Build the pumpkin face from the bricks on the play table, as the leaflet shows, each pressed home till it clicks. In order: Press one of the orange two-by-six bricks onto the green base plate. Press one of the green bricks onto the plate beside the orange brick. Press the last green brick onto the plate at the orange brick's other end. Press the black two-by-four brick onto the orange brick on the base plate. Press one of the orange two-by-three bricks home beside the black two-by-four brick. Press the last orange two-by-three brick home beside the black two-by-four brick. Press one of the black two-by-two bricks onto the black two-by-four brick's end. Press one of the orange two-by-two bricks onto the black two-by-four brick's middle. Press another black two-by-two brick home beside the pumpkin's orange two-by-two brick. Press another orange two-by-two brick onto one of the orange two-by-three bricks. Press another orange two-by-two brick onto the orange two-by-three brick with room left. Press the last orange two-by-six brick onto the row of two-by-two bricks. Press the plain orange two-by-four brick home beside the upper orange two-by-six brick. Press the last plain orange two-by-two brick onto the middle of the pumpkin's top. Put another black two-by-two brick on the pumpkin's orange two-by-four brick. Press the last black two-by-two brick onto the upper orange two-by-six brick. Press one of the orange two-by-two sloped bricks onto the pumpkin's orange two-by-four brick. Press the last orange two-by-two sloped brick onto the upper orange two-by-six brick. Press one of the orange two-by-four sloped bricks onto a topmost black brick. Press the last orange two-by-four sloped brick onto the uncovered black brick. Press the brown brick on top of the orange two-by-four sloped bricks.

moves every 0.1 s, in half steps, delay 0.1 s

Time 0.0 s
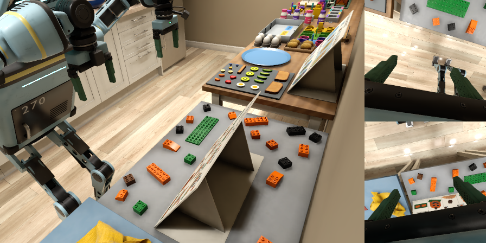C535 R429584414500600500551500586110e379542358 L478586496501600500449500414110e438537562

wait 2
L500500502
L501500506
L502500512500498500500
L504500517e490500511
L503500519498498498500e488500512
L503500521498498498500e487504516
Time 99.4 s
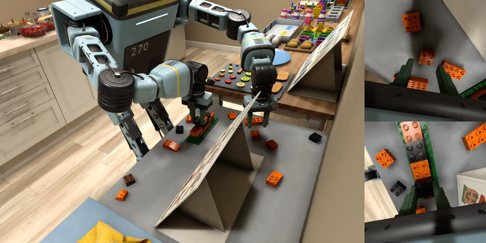C535 R503647451500600500585500447031e447577401 L561649443500600500400500498048e552571516

R500508500
R500506500
R500506500
R500510500
R500516500
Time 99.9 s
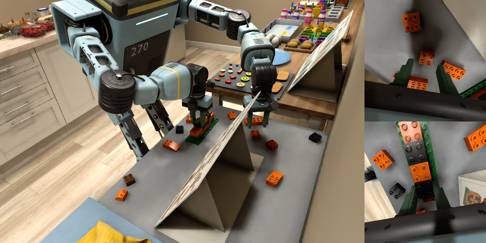C535 R503649451500600500585500447031e447579401 L561649443500600500400500498048e552571516

R500518500
R500520500
hold
hold
R500508500
R500500500
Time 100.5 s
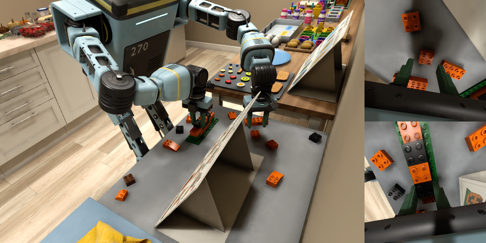C535 R503650451500600500585500447031e447579401 L561649443500600500400500498048e552571516

hold
hold
hold
hold
R500498500500500500517 L498524498500502500500
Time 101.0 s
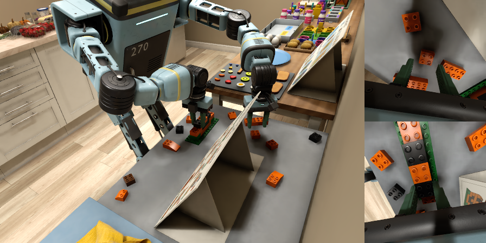C535 R503650451500600500585500447031e447579401 L561649443500600500400500498048e552571516

L497548495
L496554497500502500500
R500500500 L498544498500502500460
L498526498500500500460
L498510500500500500462
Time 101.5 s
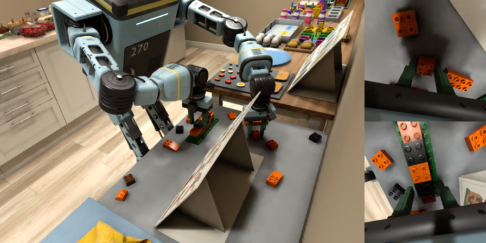C535 R503650451500600500585500447048e447579401 L561659442500600501400500500032e548577514

L500502500
R500498500 L500498500
R500478500 L500480500e510480503
R496456501e501472492 L495458503500502500500e523464512
R472446508e492466487 L473444520500512500500e538456530
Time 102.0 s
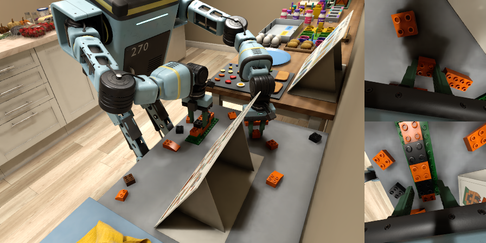C535 R503645451500600500585500447048e447576400 L560655442500600500400500500031e550574514

R449446516 L448444537500520500500e544456545
R426458523 L430452550500528500500e543458549
R400480529 L412464561500536502500e536464544
R390500534 L398474569502542502500e528470541
R396504533 L392472570500546500500e521472532
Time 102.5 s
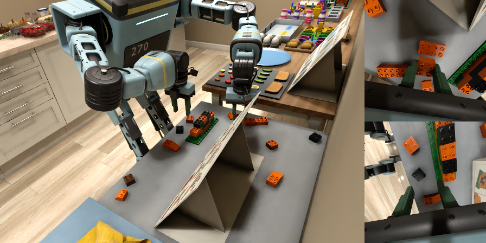C535 R484637457501600500585499447048e440573396 L543645454500600500403500524031e559565524

R413504529 L396478573502542500500e515480522
R438502519 L405482566502534502500e508486513
R466502511 L425490551502524502500e501492504
L450506533
L473512516500504500500
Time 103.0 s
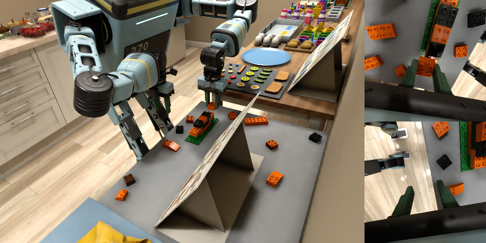C535 R467637462501600500585499447048e433575394 L520640470500600500415500552031e562560530

L489508506500502500500
R500500500
hold
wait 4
L502500498
hold
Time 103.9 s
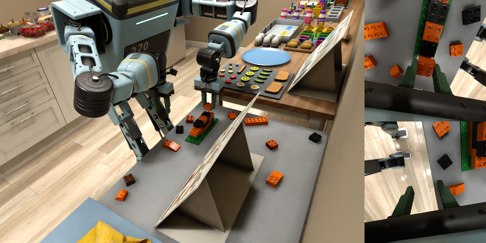C535 R467637462500600500585500447048e433576394 L518642472500600500415500553031e562561529

hold
hold
L499504504
L501508506500498500500
L501516504
L500520502
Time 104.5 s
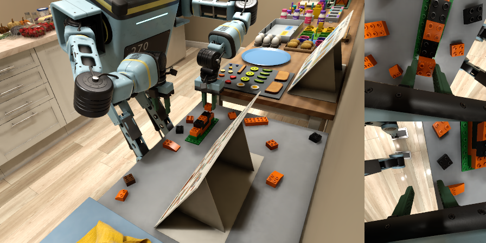C535 R467637462500600500585500447048e433576394 L518643472500600500415500553031e562562530

L498520500
L498516498
L500510498
L500508498
L500506500
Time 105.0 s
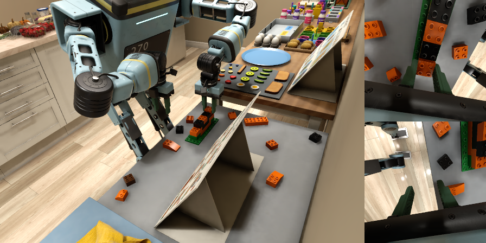C535 R467637462500600500585500447048e433576394 L518647472500600500415500553031e561564529

L500506500
L500510500
L500516500
L500520502
L500520502
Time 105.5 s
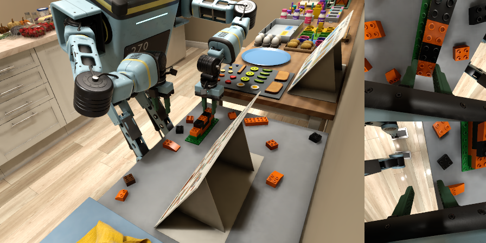C535 R467637463500600500585500447048e433575394 L518649472500600500415500553031e561566529

hold
hold
L500510502
L500502502
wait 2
R500498500
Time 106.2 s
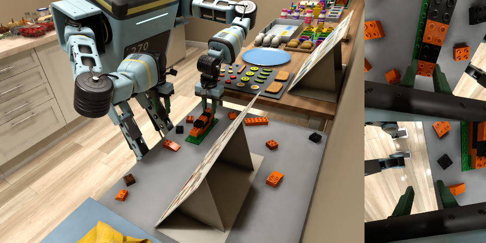C535 R467637462500600500585500447048e433576394 L518649472501600500415500553031e561566529

L500500500
L500500500500500502517
hold
hold
hold
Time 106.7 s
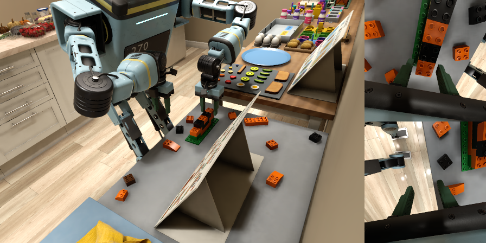C535 R467637462500600500585500447048e433575394 L518649472500600500415500553048e561566529

R504502501 L500498500
R519508511500494502500 L500478500e502482498
R541514522500486502500 L506458499500502500500e506466501
R570522535500470500500 L537448494500520500500
R592530546500458500500 L573452489500540500500
R592534548500456500500 L597478485500558500500
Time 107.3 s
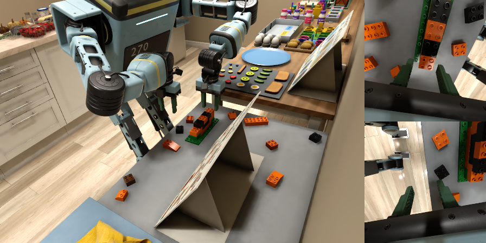C535 R478641468500600500592500461048e448578401 L523640471500600500421500561048e564558533

R578532542500464498500 L608508484500568500500
R556528529500476498500 L610522482500572500500
R534526515500488500500 L610524482498572500500e504510513
R517520509500494500500 L606526484498568500500e501512506
L599528485498558500500e498520498
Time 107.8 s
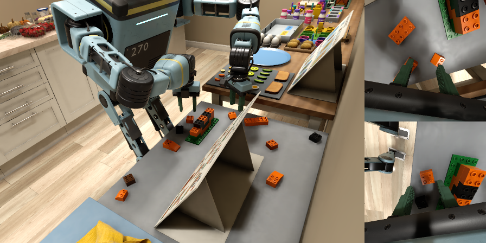C535 R494648476499600500599501484048e458581410 L549642467500600500465499594048e565560537

L581530488498544500500e495522493
R500500498 L552526492500524498500e493520491
L525520496500510498500e495514493
L509512497
hold
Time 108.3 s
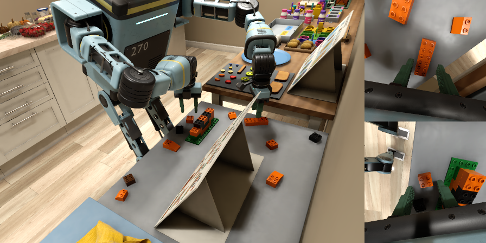C535 R495650476500600500599500485048e458581410 L567649465500600501497499600048e564565536

hold
hold
hold
R500526498
R501550496500502500500
R499556496
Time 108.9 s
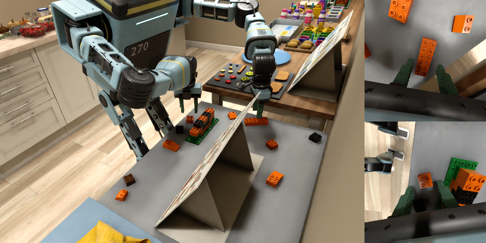C535 R495651476500600499599500485048e458582411 L567649465500600500497500600048e564565536

R499544496500500498460
R500526498500500498460
R500510500500500500460
R500500500500500500466
R500496500
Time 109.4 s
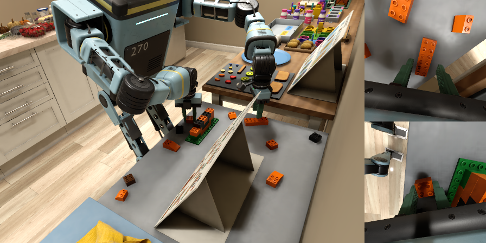C535 R495661475500600500599500484031e456587412 L567649465500600500497500600048e564565536

R500476500500502500500
R500450498500504500500
R502416488500514500500
R505398470502526500500e493442469
R509418431502534500500
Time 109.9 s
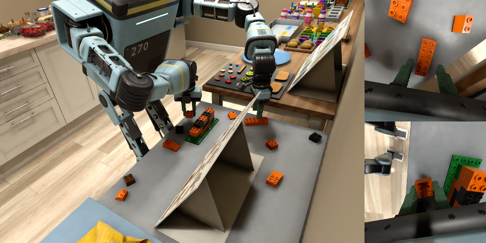C535 R495648474501600500597499477031e456579407 L567649465500600500497500600048e564565536

R514454395500538502500
R516488383500534502500
R516506393500528500500
R509518427500518500500
R506520458
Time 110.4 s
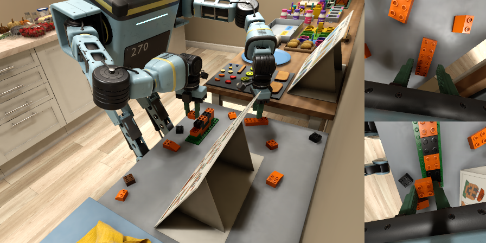C535 R498640450500600501587501451031e443573397 L567649464500600500497500600048e564565536

R503516482498502500500
hold
hold
hold
R498504498
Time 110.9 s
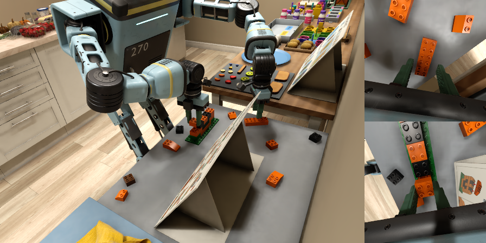C535 R499643444500600500585500447031e441574396 L567649465500600500497500600048e564565536

R498508498500502500500
R498516498
R500520500
R500520502
R501516504
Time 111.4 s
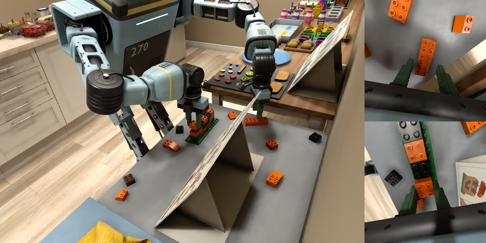C535 R499646444500600500585500447031e440576397 L567649465500600500497500600048e564565536

R502510502
R502506500
R500506500
R500508500
R500512500
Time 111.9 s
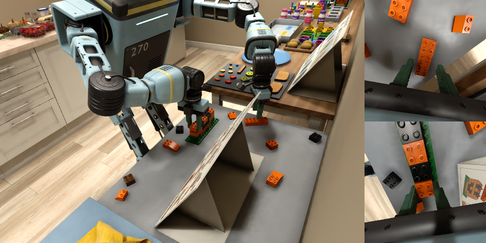C535 R499649444500600500585500447031e441578397 L567649465500600500497500600048e564565536

R500516500
R500520500
R500520500
hold
hold
R500510500
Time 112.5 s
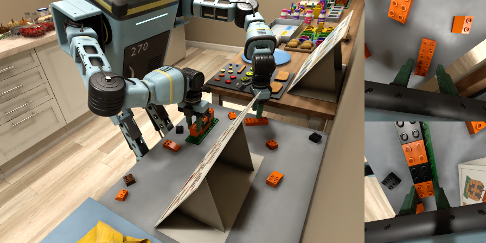C535 R499650444500600500585500447031e441578398 L567649465500600500497500600048e564565536

R500502500
hold
hold
hold
hold
R500500500500500500517 L500526500500502500500
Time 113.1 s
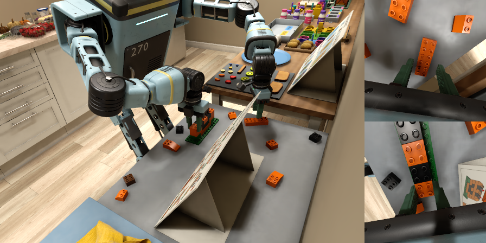C535 R499650444500600500585500447031e441578397 L567649465500600500497500600048e564565536

L500550500500504500500
L498556500500504500500
L500542498500502500460
L498524498500500500460
L498510498498500500460
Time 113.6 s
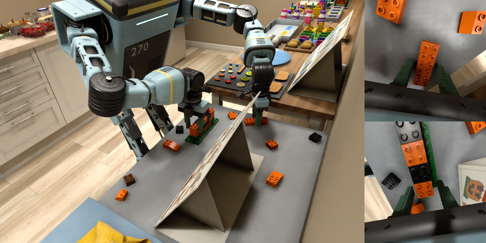C535 R499650444500600500585500447048e441578397 L567659464500600501500499600043e562571534

L500502500498500500469
R500498500 L500498502
R498480500 L494480501500498500500
R495460491 L480458499500492498500e508468503
R485450455 L441444499500476500500e508456501
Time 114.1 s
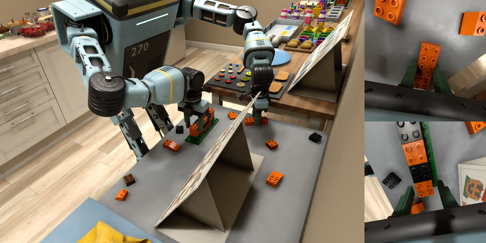C535 R499647444500600500585500447048e440576396 L566657464500600500498500600031e563569535

R474454419 L405444502502456500500
R468468408 L386448503502440500500
R470482417 L384452503502432500500
R477490436e452480485 L382454502502426502500e490474474
R487494455 L380454502502424502500
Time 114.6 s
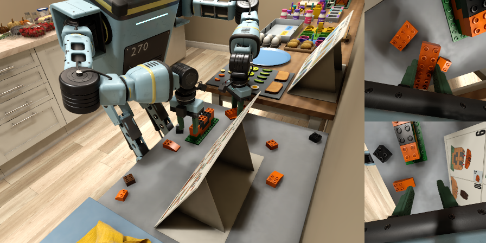C535 R492638425500600500585500447048e424569390 L540643465501600500452500588031e563560532

R492496474 L384464503502432500500
L392482502502446500500
L425504501500464500500
R502500500 L464524500500482502500
L490526500500492502500
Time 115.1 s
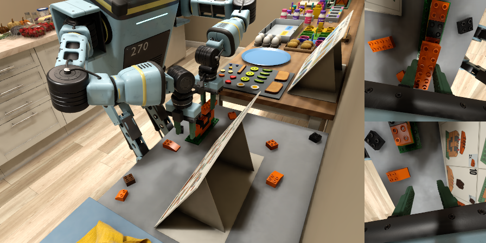C535 R490637420500600500585500447048e422568389 L514638465501600500417500556031e558561523

hold
L500502500
hold
hold
L500504500
L500508500e499498496
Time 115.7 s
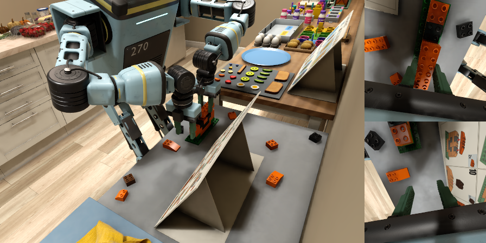C535 R490637420500600500585500447048e422568389 L513641465500600500416500554031e558562523

L498510500
L500508500
L500506500
L500506500
L500510500
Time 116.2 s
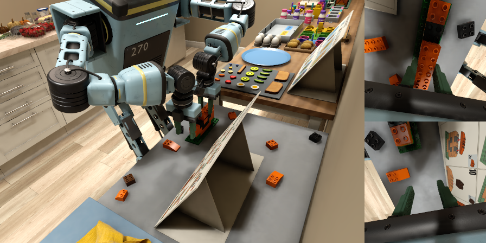C535 R490637420500600500585500447048e422568389 L513643465500600500416500554031e558562522

L500518500
L500524500
L500528500
L500530500
hold
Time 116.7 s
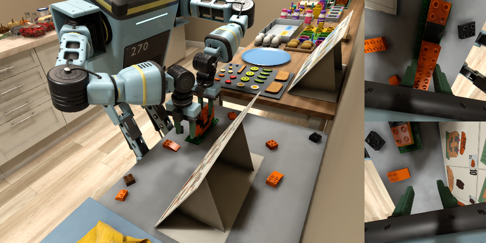C535 R490637420500600500585500447048e422568389 L513644465500600500416500554032e557563522

L500514502
L500502502
L500498500
hold
L500498500
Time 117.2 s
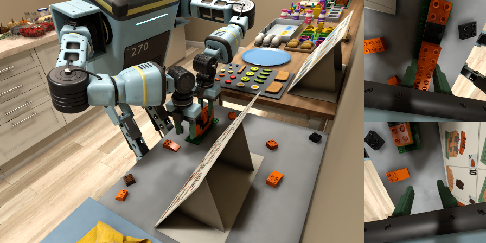C535 R490637420500600500585500447048e422568389 L513645465500600500416500554031e558564522

hold
L500498500500500500517
hold
hold
hold
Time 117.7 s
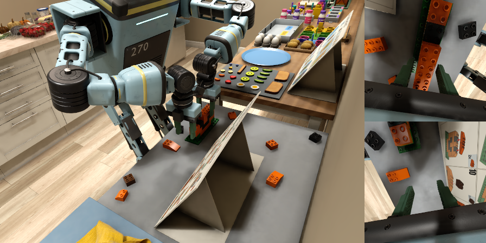C535 R490637420500600500585500447048e422568389 L513644465500600500416500554048e558563522

hold
L500486500
L500468500
L500462500
L502468500
L502480500
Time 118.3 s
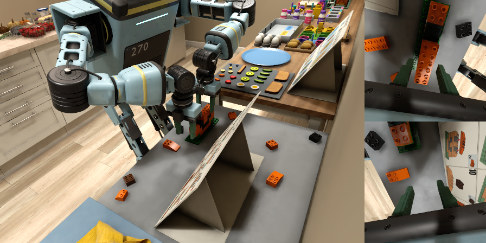C535 R490637420500600500585500447048e422568389 L513639465500600500416500554048e558560523

hold
L500498500
L500500500500500500464
hold
hold
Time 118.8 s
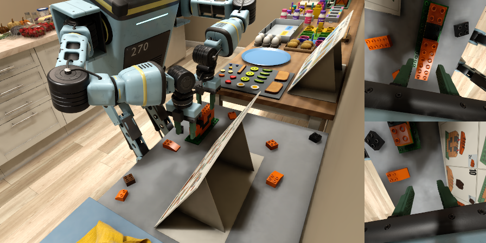C535 R490637420500600500585500447048e422568389 L513636465500600500416500554034e559559523

hold
hold
L500506500
L500512500e497500495
L500516500
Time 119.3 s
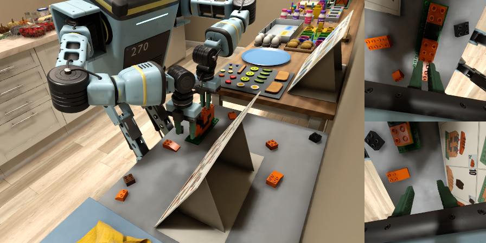C535 R490637420500600500585500447048e422568389 L513637465500600500416500554012e558559523

L500514498
L500510500
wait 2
L500510500
L500516500
L500524500
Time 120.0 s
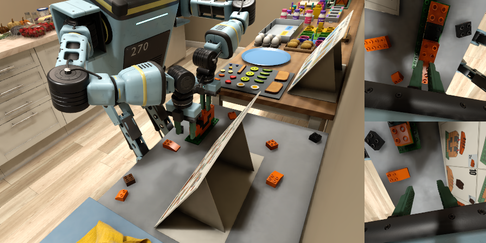C535 R490637420500600500585500447048e422568389 L513639465500600500416500554012e558560523

L500530500
L500534500
L500534500
L500536500
L500534500
L500520500
L500506500
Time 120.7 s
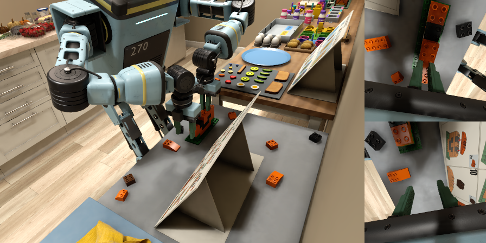C535 R490637420500600500585500447048e422568389 L513639465501600500416500554012e558560522

L500502500
hold
hold
hold
L500496500
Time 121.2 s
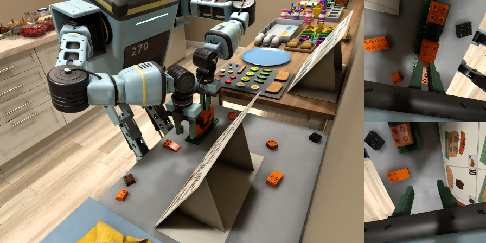C535 R490637420500600500585500447048e422568389 L513639465500600500416500554012e558560523

L500490500
L500490500
hold
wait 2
L500500500500500500536
hold
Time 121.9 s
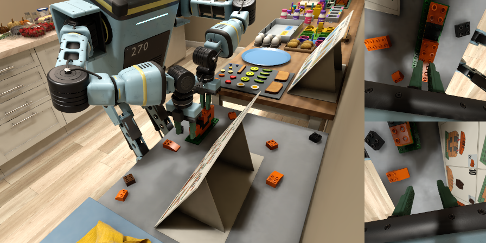C535 R490637420500600500585500447048e422568389 L513638465500600500416500554012e558560523

hold
hold
hold
hold
L500490500
